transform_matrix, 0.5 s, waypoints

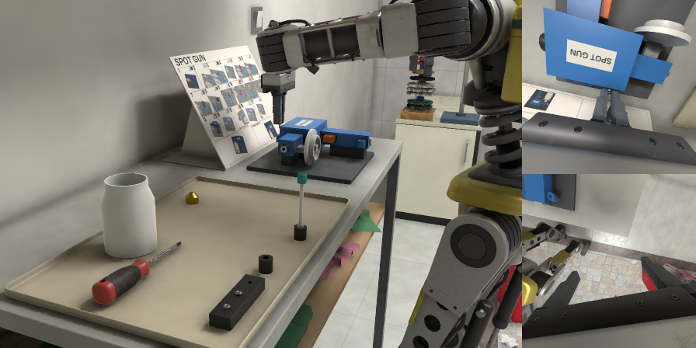R 330 -309 221, 0 0 -100, 71 -71 0, 110. L 528 49 107, 0 0 -100, -34 94 0, 8. Base. Camera -328 1050 391, 64 -70 -31, -74 -68 1
right matrix: 0.709 0.705 0.001 0.330 0.705 -0.709 -0.002 -0.309 -0.001 0.002 -1.000 0.221; gripper: 0.110
left matrix: -0.941 -0.338 -0.004 0.528 -0.338 0.941 0.003 0.049 0.003 0.004 -1.000 0.107; gripper: 0.008
base: 0.000 0.000 0.000

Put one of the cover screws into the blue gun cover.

right matrix: 0.711 0.703 -0.002 0.330 0.703 -0.711 0.000 -0.309 -0.001 -0.001 -1.000 0.221
left matrix: -0.941 -0.338 -0.004 0.528 -0.338 0.941 0.003 0.049 0.003 0.004 -1.000 0.103; gripper: 0.005
